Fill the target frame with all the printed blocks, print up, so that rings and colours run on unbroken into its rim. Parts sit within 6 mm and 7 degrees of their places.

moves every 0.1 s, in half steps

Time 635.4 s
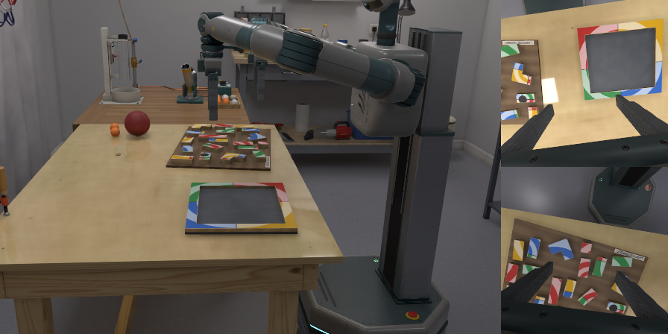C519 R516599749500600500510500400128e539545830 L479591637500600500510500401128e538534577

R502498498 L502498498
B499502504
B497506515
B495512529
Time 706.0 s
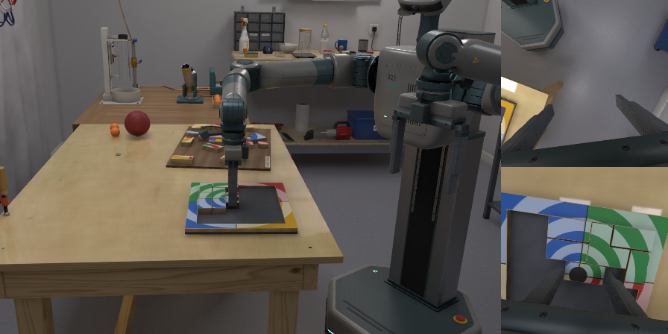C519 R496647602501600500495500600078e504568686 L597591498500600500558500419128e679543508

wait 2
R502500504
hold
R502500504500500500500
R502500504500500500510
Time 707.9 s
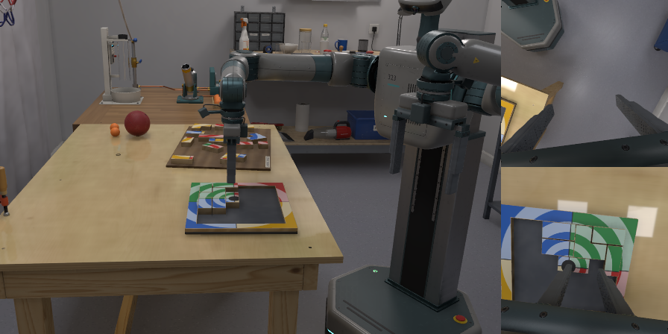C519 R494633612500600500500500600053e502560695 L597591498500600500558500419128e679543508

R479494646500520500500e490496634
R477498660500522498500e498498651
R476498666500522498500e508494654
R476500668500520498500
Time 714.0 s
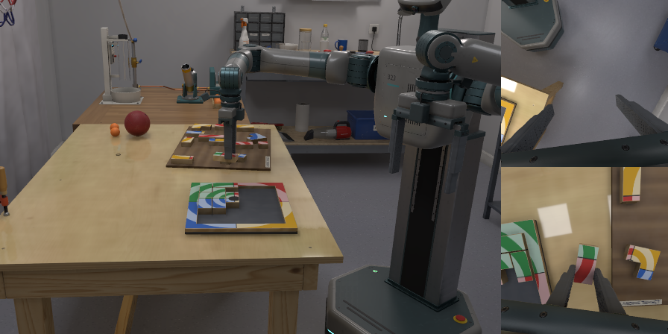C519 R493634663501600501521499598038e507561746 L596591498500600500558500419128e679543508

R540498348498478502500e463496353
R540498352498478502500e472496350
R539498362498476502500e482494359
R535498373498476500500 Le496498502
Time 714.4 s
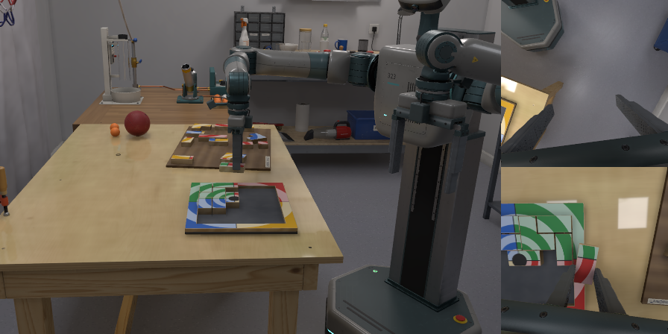C519 R499634640501600500510499599038e502560722 L596591498500600500558500419128e679542508

R529504395498478500500
R522508414498482500500
R517524442498486502500
R511532461
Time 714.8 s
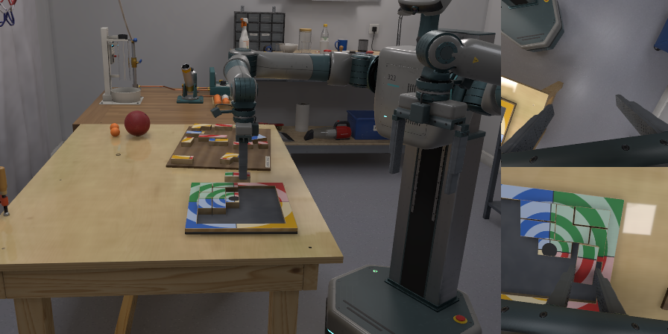C519 R503635622501600500497500600038e501561706 L597591498500600500558500419128e679542508

R506528481500494500500
R503520492500498500500
hold
hold
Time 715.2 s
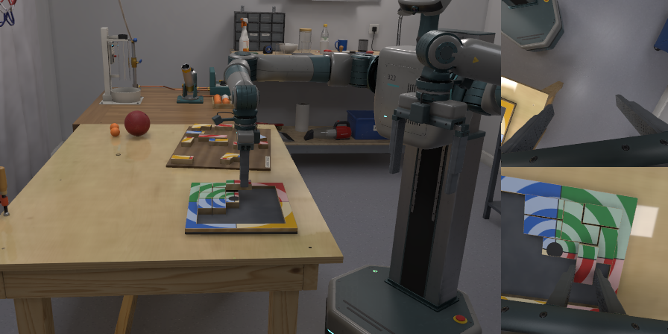C519 R505640618501600500494500600038e501563702 L596591498500600500558500419128e679542508

hold
R500498502
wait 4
R502498504
hold
hold
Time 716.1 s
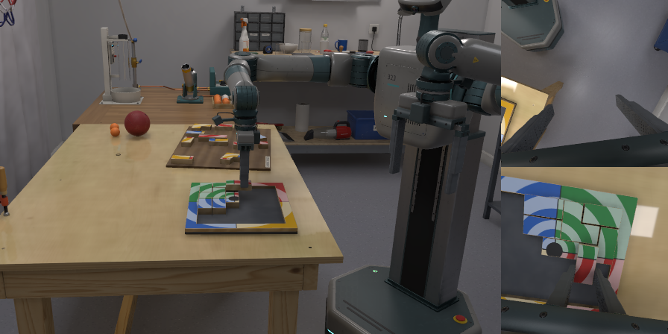C519 R504640618500600500494500600038e501563703 L597591498500600500558500419128e679542508

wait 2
R500500504500498500500
R500502504
R500506504
R500510502
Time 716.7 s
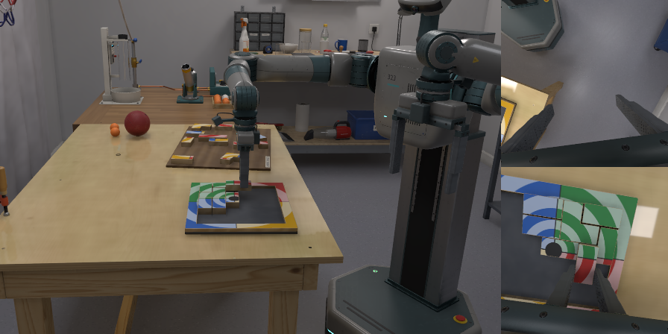C519 R504641618501600500494500600038e501563703 L597591498500600500558500419128e679542508

R500512502
R502512500
R502512502
R502512502
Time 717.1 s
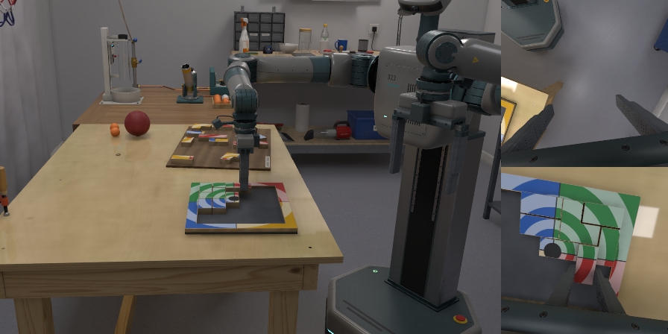C519 R504643618501600500494500600038e501565703 L597591498500600500558500419128e679542508

R500514502
R500514502
R502514502
R502512502
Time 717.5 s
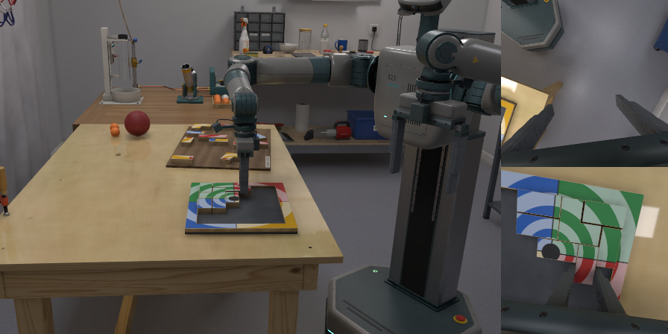C519 R504646618501600500494500600038e501566702 L597591498500600500558500419128e679542508

hold
hold
hold
R500500502500500500510
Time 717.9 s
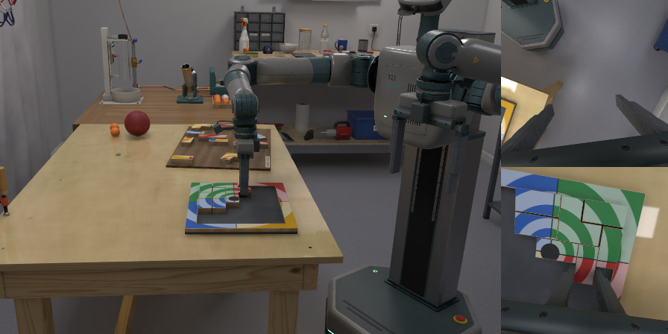C519 R504647618500600500494500600038e501567702 L597591498500600500558500419128e679542508

R500500502500500500506
hold
hold
R502492502
R502478502
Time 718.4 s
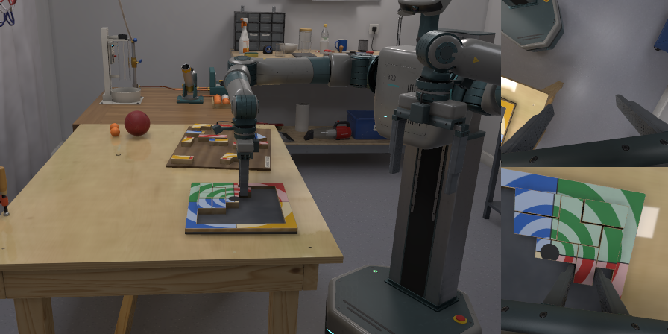C519 R504647618501600501493499600044e501567702 L597591498500600500558500419128e679542508

R502454504498498500500
R501426508
R501420526500490500509
R504436551500480500500
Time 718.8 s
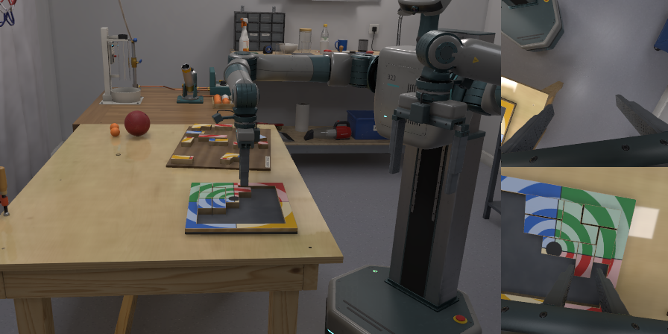C519 R504637619500600500492500600051e501562705 L596591498500600500558500419128e679542508

R506462587500466500500
R508484622500456500500
R511494648500448500500
R513498665500442498500e522500656
